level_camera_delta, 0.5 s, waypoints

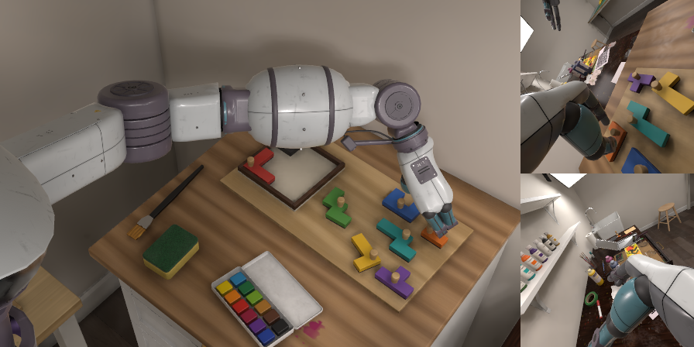R 462 800 299, 63 52 58, 58 17 -79, 119, tips 21 -14 152, 30 130 154, 6 130 155. L 315 1020 799, 32 94 11, -36 1 93, 13, tips 22 -34 153, 23 -82 155, 9 -54 93. Base. Camera 1082, -1 74 67, 100 1 0

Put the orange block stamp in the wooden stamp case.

R500500500 L500513499500500501495t500496500i501507499m500500499 B500500500
